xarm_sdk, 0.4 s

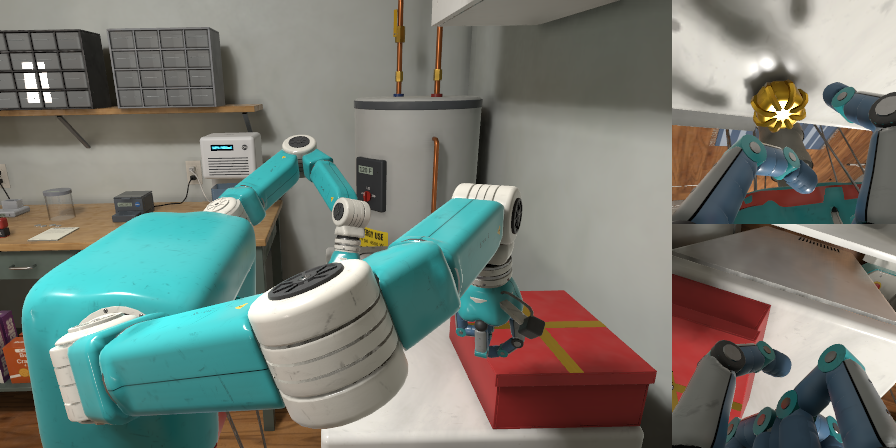R 516 -163 176, 14 14 -98, -87 49 -5, 0, tips 0 -3 114, 10 0 60, 0 2 65, -10 0 60. L 311 215 54, -13 -33 -93, 93 -38 0, 71, tips 0 43 123, -18 0 96, 0 -41 123, -94 0 110. Base. Camera 317 -703 529, -1 96 -29, 100 1 -2
right.set_servo_cartesian([516.1, -163.3, 176.3, -176.9, 11.0, -118.6])
right.set_gripper_position(0)
right.move_thumb(0.0, -3.1, 113.9)
right.move_index(9.8, 0.0, 59.8)
right.move_middle(0.0, 2.5, 65.0)
right.move_ring(-9.8, 0.0, 59.8)
left.set_servo_cartesian([310.8, 214.8, 53.5, 179.9, 20.9, 67.7])
left.set_gripper_position(481)
left.move_thumb(0.0, 43.3, 122.9)
left.move_index(-18.0, 0.0, 96.0)
left.move_middle(0.0, -41.4, 123.1)
left.move_ring(-94.2, 0.0, 110.4)
base.move(0.0, 0.0, 0.0)

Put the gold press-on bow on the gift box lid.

right.set_servo_cartesian([516.1, -163.2, 176.3, -177.0, 11.0, -118.6])
right.set_gripper_position(3)
right.move_thumb(0.0, -3.2, 113.9)
right.move_index(13.3, 0.0, 22.8)
right.move_middle(0.0, 6.5, 14.1)
right.move_ring(-14.8, 0.0, 20.8)
left.set_servo_cartesian([309.2, 210.0, 32.9, 179.9, 21.0, 67.7])
left.set_gripper_position(476)
left.move_thumb(0.0, 43.3, 122.8)
left.move_index(-18.0, 0.0, 92.8)
left.move_middle(0.0, -41.0, 123.1)
left.move_ring(-94.7, 0.0, 110.3)
base.move(-0.1, 0.0, 0.0)
